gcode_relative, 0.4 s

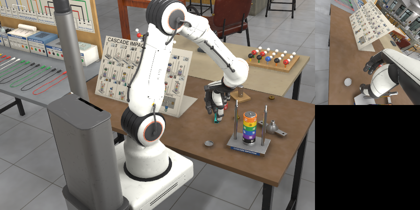R 513 52 170, -1 0 -100, 48 88 0, 45, tips 21 33 177, 34 99 178, 9 100 178, -14 57 94, -30 56 84. Base. Camera -611 -814 1083, 58 63 -52, 71 -70 -7

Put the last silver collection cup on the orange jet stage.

G91 G1 X-19.1 Y15.4 Z-88.4 A-0.2 B-0.3 C-0.9 S45.1
